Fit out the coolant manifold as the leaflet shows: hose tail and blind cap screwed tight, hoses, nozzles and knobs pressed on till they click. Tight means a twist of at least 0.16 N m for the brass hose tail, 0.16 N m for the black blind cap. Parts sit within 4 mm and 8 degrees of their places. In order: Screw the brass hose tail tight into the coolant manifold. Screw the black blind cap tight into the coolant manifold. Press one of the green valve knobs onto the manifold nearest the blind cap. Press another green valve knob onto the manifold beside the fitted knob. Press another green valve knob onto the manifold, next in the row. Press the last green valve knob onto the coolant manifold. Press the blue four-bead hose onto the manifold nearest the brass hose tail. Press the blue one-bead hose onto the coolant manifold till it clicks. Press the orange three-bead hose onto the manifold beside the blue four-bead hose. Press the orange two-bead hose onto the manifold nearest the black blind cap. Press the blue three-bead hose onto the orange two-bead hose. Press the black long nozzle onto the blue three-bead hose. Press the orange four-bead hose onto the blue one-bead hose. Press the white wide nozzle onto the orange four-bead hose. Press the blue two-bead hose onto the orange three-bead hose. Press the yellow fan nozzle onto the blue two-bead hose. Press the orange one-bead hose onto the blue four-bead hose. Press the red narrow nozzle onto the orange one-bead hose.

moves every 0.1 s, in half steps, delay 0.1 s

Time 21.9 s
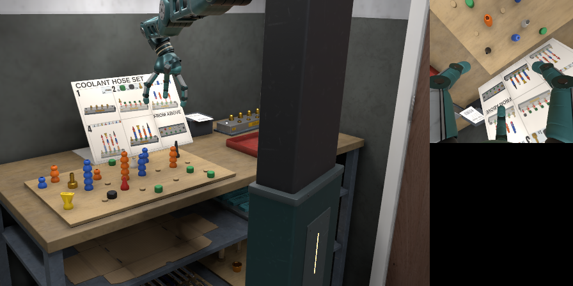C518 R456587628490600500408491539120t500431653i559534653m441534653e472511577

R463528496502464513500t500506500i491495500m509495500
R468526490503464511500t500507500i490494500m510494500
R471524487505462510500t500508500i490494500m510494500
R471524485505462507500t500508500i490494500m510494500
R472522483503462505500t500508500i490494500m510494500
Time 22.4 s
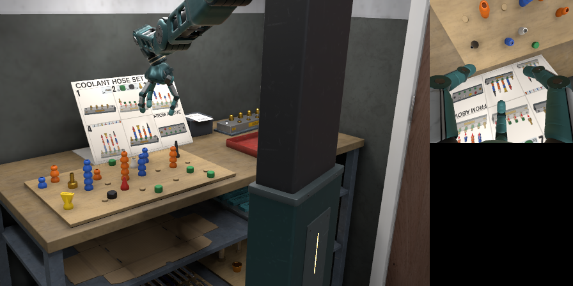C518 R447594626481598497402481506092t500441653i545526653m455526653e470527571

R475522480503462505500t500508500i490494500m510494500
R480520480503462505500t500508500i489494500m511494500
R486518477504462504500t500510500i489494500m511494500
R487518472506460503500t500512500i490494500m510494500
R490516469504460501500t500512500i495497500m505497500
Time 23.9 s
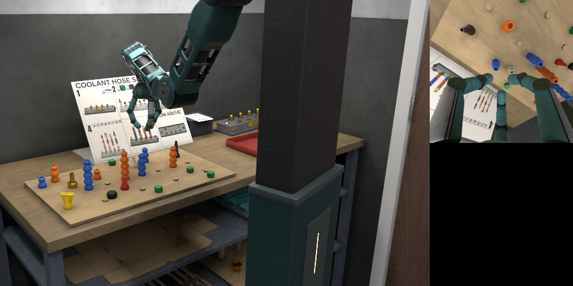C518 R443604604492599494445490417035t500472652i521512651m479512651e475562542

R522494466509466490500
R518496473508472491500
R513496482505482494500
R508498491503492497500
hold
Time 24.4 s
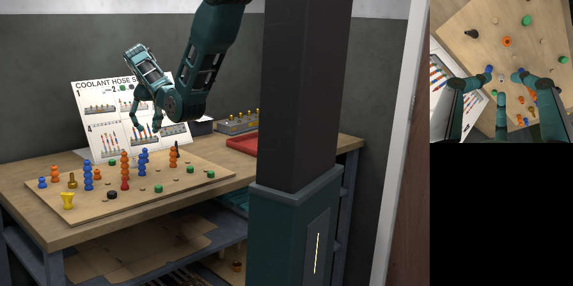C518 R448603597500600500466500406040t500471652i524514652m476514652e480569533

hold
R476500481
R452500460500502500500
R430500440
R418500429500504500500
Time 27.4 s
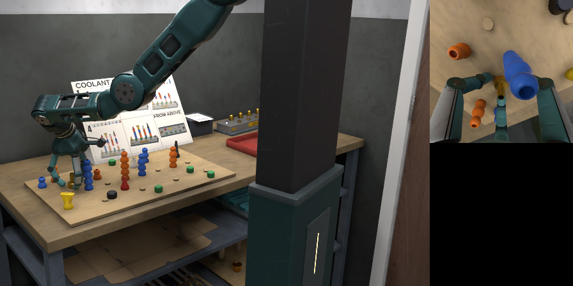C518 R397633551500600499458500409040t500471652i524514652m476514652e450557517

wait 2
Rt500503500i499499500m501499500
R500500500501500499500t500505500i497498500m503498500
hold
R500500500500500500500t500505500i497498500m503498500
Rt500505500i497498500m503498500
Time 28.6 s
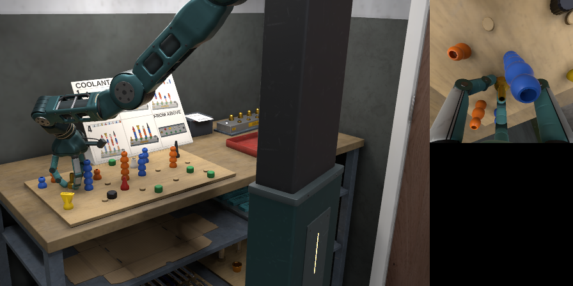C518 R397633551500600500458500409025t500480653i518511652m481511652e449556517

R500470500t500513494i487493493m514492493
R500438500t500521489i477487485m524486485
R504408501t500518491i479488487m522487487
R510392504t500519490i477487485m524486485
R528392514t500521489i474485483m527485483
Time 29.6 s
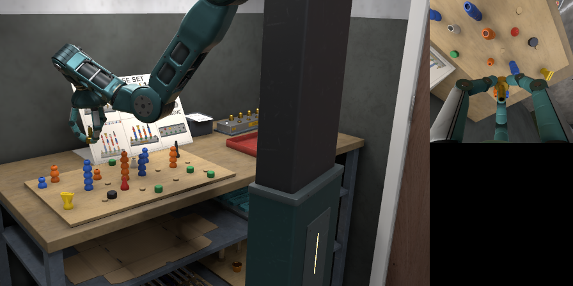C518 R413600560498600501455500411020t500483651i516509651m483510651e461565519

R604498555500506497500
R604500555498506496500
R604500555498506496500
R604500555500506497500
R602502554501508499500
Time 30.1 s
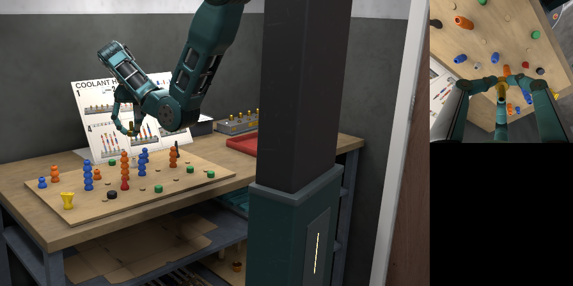C518 R440599574500600500450500413020t500483651i516509651m483510651e476571522

R599504548501508499500
R577510540
R554518527
R528514514i469483477m533483476
Ri469483477m533483476
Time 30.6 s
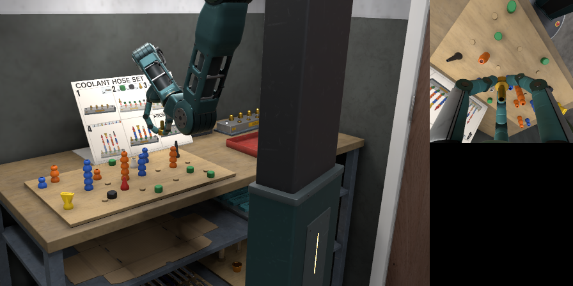C518 R461602584500600500447500415020t500483651i516509651m483510651e487574523

Ri469483477m533483476
Ri469483477m533483476
Ri469483477m533483476
Ri469483477m533483476 B499500504
Ri469483477m533483476 B499500510
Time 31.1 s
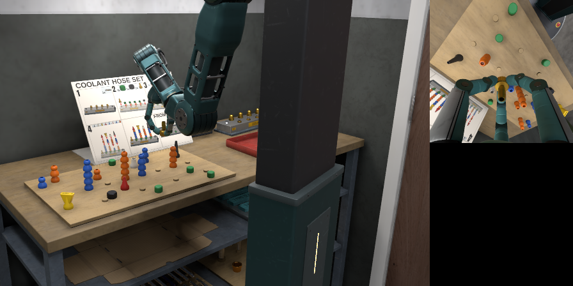C518 R461602585500600500447501415020t500483651i516509651m483510651e487574523

Ri469483477m533483476 B498500519
Ri469483477m533483476 B498500528
R499500499i469483477m533483476 B497500536
Ri469483477m533483476 B496500543
R499500499i469483477m533483476 B495500550
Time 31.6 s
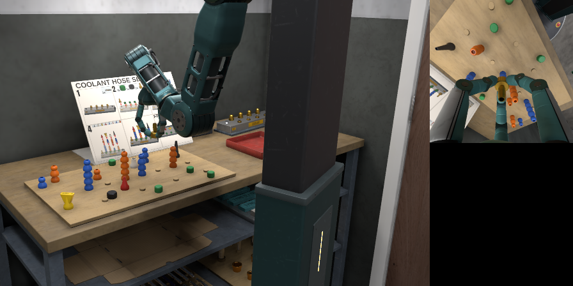C518 R453602578500600500455501411020t500483651i516509651m483510651e486574520

Ri468483477m533483476 B495500557
Ri468483477m533483476 B494500562
Ri468483478m533483476 B493500568
Ri469484478m533484476 B493500573
R499498498i469484478m534484476 B493499578
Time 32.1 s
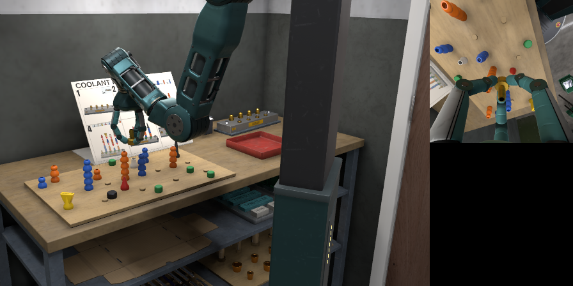C518 R438602560500600501475501403020t500483651i516509651m483510651e482574510

Ri468484477m534484476 B492499581
Ri468484477m534484476 B492499583
Ri468484478m534484476 B492499585
Ri468484478m534484476 B492499587
Ri468484478m534484476 B492499588
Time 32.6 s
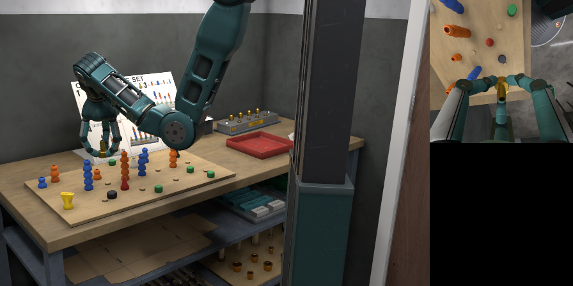C518 R424602530500600501505501400020t500483651i516509651m483510651e481574496

Ri468484478m534484476 B492499588
Ri468484478m534484476 B492499587
Ri468484478m534484476 B492499585
Ri468484478m534484476 B492499583
Ri468484478m534484476 B492499579
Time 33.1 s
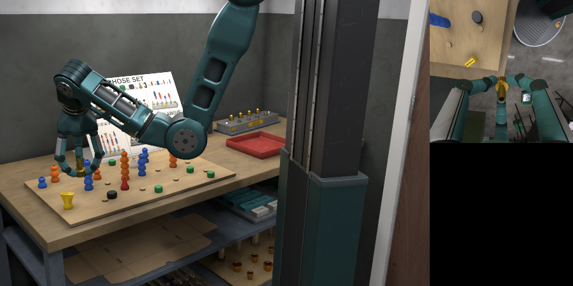C518 R419602496500600501535501406020t500483651i516509651m483510651e484574481

Ri468484478m534484476 B493499575
Ri468484478m534484476 B493500571
Ri468484478m534484476 B494500566
Ri468484478m534484476 B494500560
Ri468484478m534484476 B495500554
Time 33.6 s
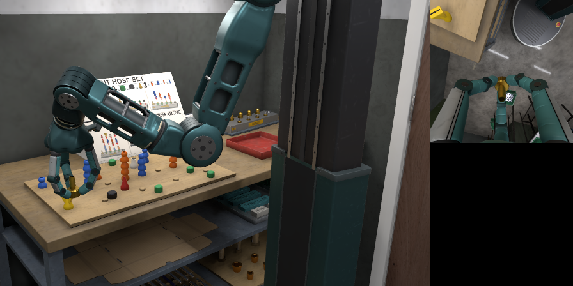C518 R424602468500600501558501419020t500483651i516509651m483510651e491574470

R499500502i468484478m534485476 B496500547
Ri468484478m534485476 B497500540
R499500502i468484478m534485476 B497500532
Ri468484478m534485476 B498500524
Ri468484478m534485476 B498500516
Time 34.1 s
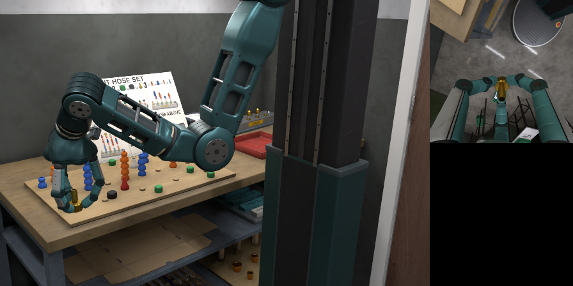C518 R430602453500600501569501428020t500483651i516509651m483510651e496574464

R499500502i468484478m534485476 B499500508
Ri468484477m534485475 B497500502
Ri468484477m535485475 B491500499
Ri468484477m535485475 B481500499
Ri468484477m534485476 B471500500
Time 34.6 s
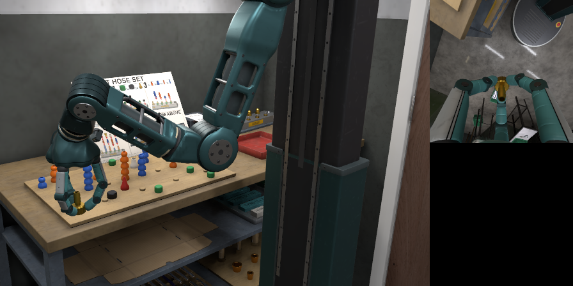C518 R432602452500600501571501430020t500483651i516509651m483510651e498574464

Ri468484477m534485476 B462500500
Rt500525485i468484477m534485476 B454500500
R505496503i468484477m535485475 B447500499
Ri468484477m535485475 B441500500
Ri468484477m535485476 B435500500
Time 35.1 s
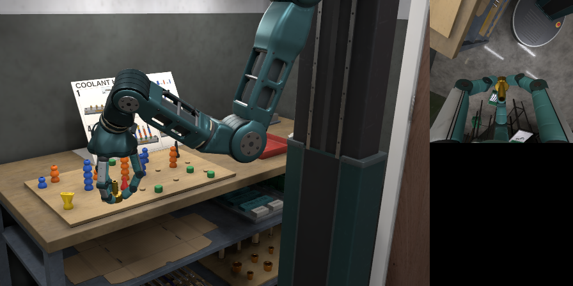C518 R450602467500600501571501430020t500483651i516509651m483510651e513574478

Ri468484477m535485476 B431500500
Ri468484477m535485475 B428500500
Ri468484477m535485475 B427500500
Ri468484477m535485475 B427500500
Ri467484477m535485475 B428500500
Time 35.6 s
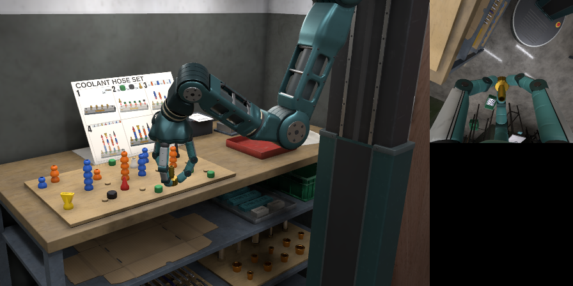C518 R478602491500600501571501430020t500483651i516509651m483510651e541574500

Ri467484477m535485475 B429500500
Ri467484477m535485475 B433500500
Ri467484476m535485475 B438500500
Ri467484476m535485475 B444500500
Ri467484476m535485475 B450500500
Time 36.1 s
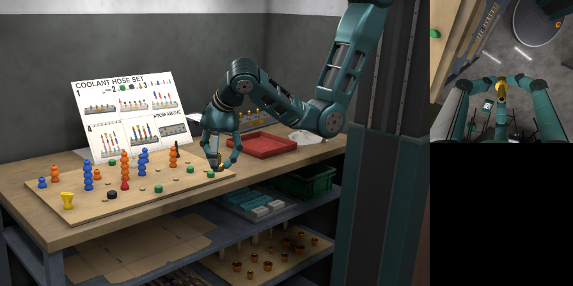C518 R505602513499600500571501430020t500483651i516509651m483510651e568574523

Ri467484476m535485475 B458500500
Ri467484476m535485475 B466500500
Ri467484476m535485475 B476500500
Ri467484476m535486475 B485500500
Ri467484476m535486475
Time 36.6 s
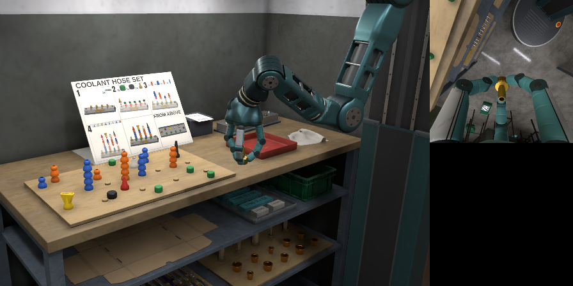C518 R519602525499600500571501430020t500483651i516509651m483510651e584574537

Ri467484476m535486475 B499500496
Ri467484476m535486475 B501500490
Ri467484476m535486475 B502500482
Ri467484476m535486475 B502500475
R502498505i467484476m535486475 B502500468
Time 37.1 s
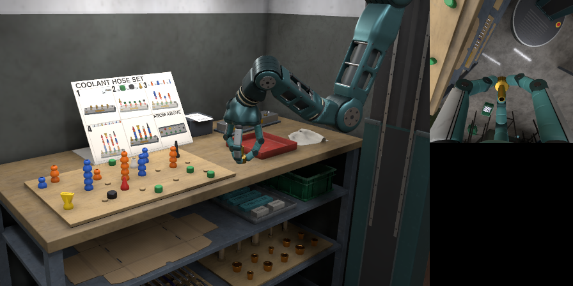C518 R517602528500600501569501427020t500483651i516509651m483510651e584574538

Ri467484476m535486475 B502500461
Ri467484476m535486475 B503500454
R498500499i467484476m535486475 B504500449
Ri467484476m535486475 B504500443
Ri467484476m535486475 B505500438
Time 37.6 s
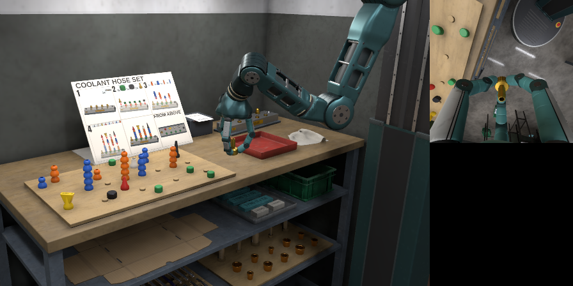C518 R512602545500600501556501417020t500483651i516509651m483510651e580574544

Ri467484476m535486475 B505500432
Ri467484476m535486475 B505500428
R500500502i467484476m535486475 B505500424
Ri467484476m535486475 B506500420
R500500500500502500500i467484476m535486475 B506500417
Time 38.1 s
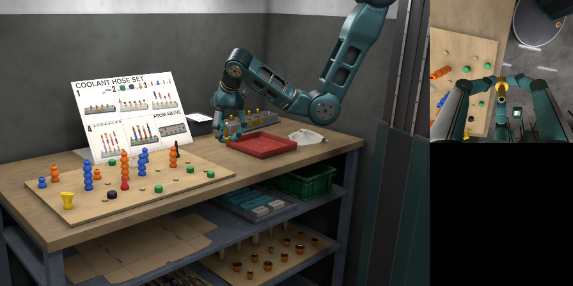C518 R509602573500600501534501406020t500483651i516509651m483510651e574574555

R500500500t501525486i467484476m535486475 B506499415
Ri467484476m535486475 B506499413
Ri467484476m535486475 B506499411
Ri467484476m535486475 B506499411
Ri467484476m535486475 B506499411
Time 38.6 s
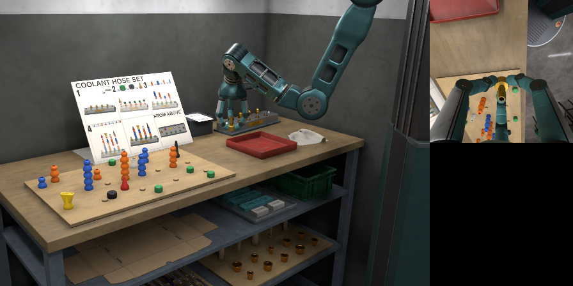C518 R515602607500600501502501400020t500483652i516509651m483510651e572574569

Ri467484476m535486475 B506499412
Ri467484476m535486475 B506499412
Ri467484476m535486475 B506499414
Ri466484476m535486475 B506499417
Ri466484476m535486475 B506500420
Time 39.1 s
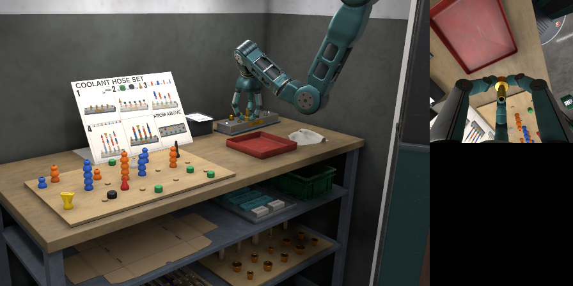C518 R532602638500600500471501404020t500483652i516509651m483510651e574574584

Ri466484476m535486475 B506500423
Ri467484476m535486475 B505500426
Ri467484476m535486475 B505500430
Ri466484476m535486475 B504500436
Ri466484476m535486475 B504500442
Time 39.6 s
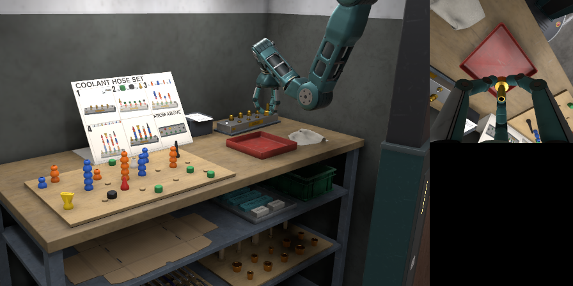C518 R553602658500600500447501415020t500483652i516509651m483510651e579574596

Ri466484476m535486475 B504500447
R498498499i466484476m536486475 B503500453
Ri466484476m536486475 B503500459
Ri466484476m536486475 B502500466
Ri466484476m536486475 B502500473
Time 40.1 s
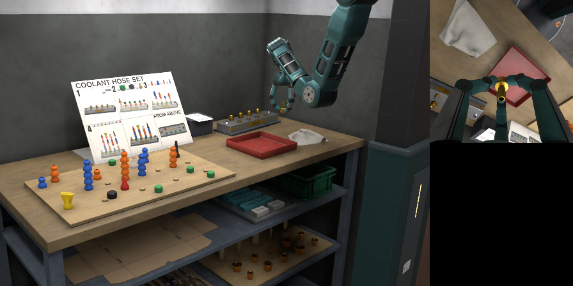C518 R569602669500600500433501426020t500483652i516509651m483510651e584574603

R498500499500498500500i466484476m536486475 B501500480
Ri466484476m536487475 B501500487
Ri466484476m536487475
Ri466484476m536487475
Ri466484476m536487475
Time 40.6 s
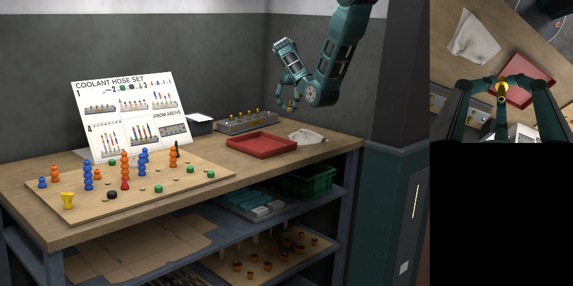C518 R574602671500600500430500429020t500483652i516509651m483510651e587574605

Ri466484476m536487475
Ri466484476m536487475
Ri466484476m536487475
Ri466484476m536487475
Rt501524486i466484476m536487475
Ri466484476m536487475
Ri466484476m536487475
Ri466485476m536487475
R497486505500498500500i466485476m536487475
R488462516500496500500i466485476m536487475
R478434527502492501500i466485476m536487475
R471412534508488502500i466485476m536487475
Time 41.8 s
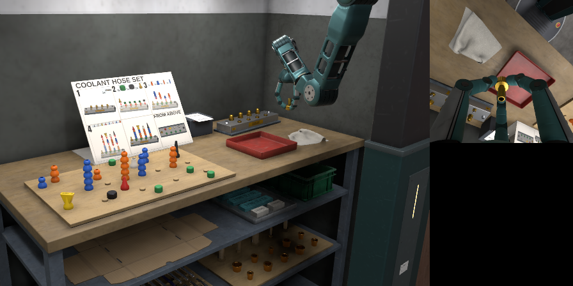C518 R573599672500600500431501428020t500483652i516509651m483510651e585573607

R469398540512486502500i466485476m536487475
R468394541514486503500t501524486i466485476m536487475
R468394541513488505500t501524486i466485476m536487475
R468396541513488505500t501524486i466485476m536487475
R467398543512484502500t501524486i466485476m536487475
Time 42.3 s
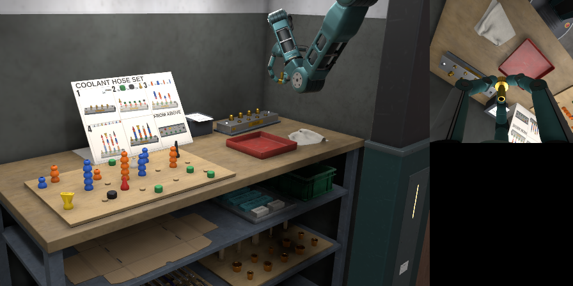C518 R565573683497599510439506421020t500483652i516509651m483510651e577564622

R465402547509480500500t501524486i466485476m536487475
R464418548504474497500t501524486i466485476m536487475
R465444547496468495500t501524486i466485476m536487475
R462470543491462492500t501524486i466485476m536487475
R454488541489460491500t501524486i466485476m536487475
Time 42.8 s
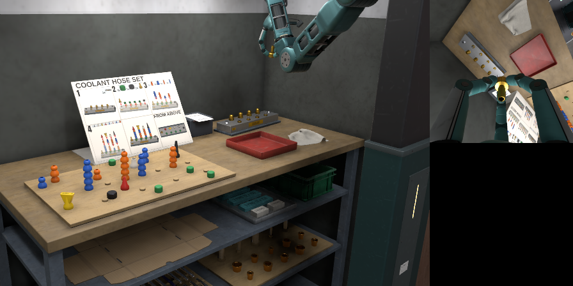C518 R556551695496599514456510411020t500483652i516509651m483510651e569550636

R445496536488460493500t501524486i466485475m536487475
R438500529490460494500t501524486i466485475m536487475
R432500526491460495500t501524486i466485476m536487475
R425500522493460496500t501524486i466485476m536487475
R419500521496460500500t501524486i466485476m536487475
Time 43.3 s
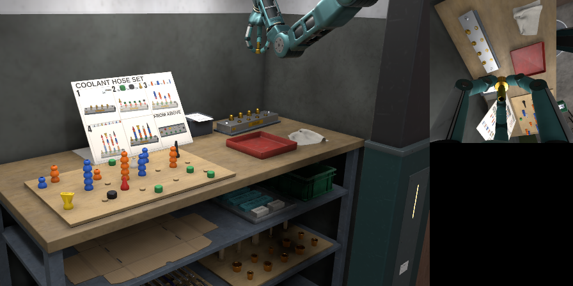C518 R542550703500600502491502400020t500483652i516509651m483510651e563538643

R415500521499460502500t501524486i466485476m536487475
R413500520501462503500t501524486i466485476m536487475
R411500519502462501500t501524486i466485476m536487475
R425506515502466501500t501524486i466485476m536487475
R448516510501478503500t501524486i466485476m536487475
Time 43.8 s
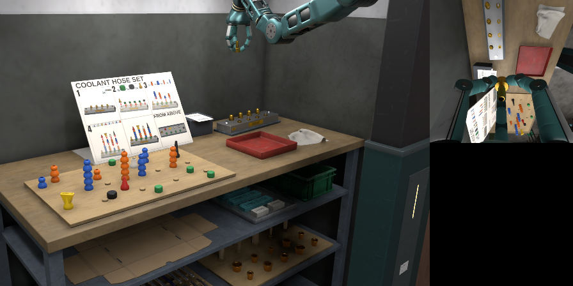C518 R520550709501600499526499403020t500483652i516509651m483510651e555527645

R475522504501490503500t501524486i466485476m536487475
R492514502t501524486i466485476m536487475
Rt501524486i466485476m536487475
Rt501524486i466485476m536487475
Rt501524486i466485476m536487475
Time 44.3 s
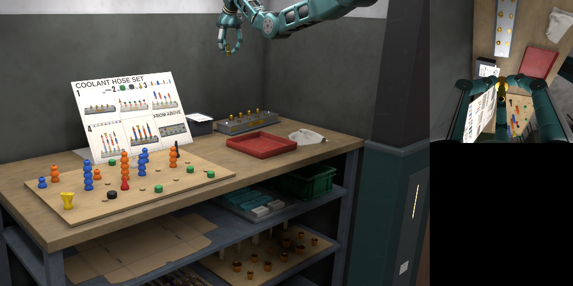C518 R513553710500600500536500407020t500483652i516509651m483510651e553524645

R498502499t501524486i466485476m536487475
R500508500t501524486i466485476m536487475e500510500
R501516498t501524486i466485476m536487475e500520500
R501526498t501524486i466485476m536487475e500528500
R500534500t501524486i466485476m536487475e500536500
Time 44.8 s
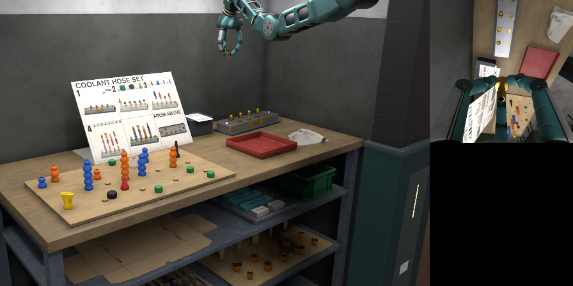C518 R513555710500600500536500407020t500483652i516509651m483510651e553526645

R500544500t501524486i466485476m536488475e500544500
R500552500t501524486i466485476m536488475e501550498
R500556500t501524486i466485476m536488475e501552498
R500554500t501524486i466485476m536488475e501550498
R500550500t501524486i466485476m536488475e501548498
